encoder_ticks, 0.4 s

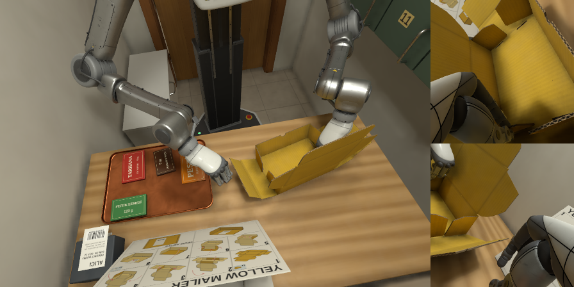R joints 7 46 -42 111 21 -30 22, 547 -214 108, 24 18 -95, 78 55 30, 11, tips 15 30 134, 17 67 134, 7 47 80, -11 44 71. L joints 17 29 -40 102 26 -65 -25, 571 180 60, 20 32 -93, -43 88 21, 0, tips 17 -41 134, 18 -54 135, 7 -48 68, -11 -47 60. Torso joints 866. Base. Camera 807 -281 751, -52 11 -85, 32 94 -7
2122,2576,1572,3311,2283,1710,2294,11,15,30,134,17,67,134,7,47,80,-11,44,71,2238,2375,1590,3208,2344,1305,1765,0,17,-41,134,18,-54,135,7,-48,68,-11,-47,60,866,0,0,2048

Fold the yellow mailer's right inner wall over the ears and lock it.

2113,2547,1564,3253,2271,1759,2271,10,15,31,134,16,71,135,7,47,80,-11,43,71,2239,2373,1588,3202,2345,1303,1765,0,21,-76,116,24,-26,119,7,-48,68,-12,-47,60,866,0,0,2048
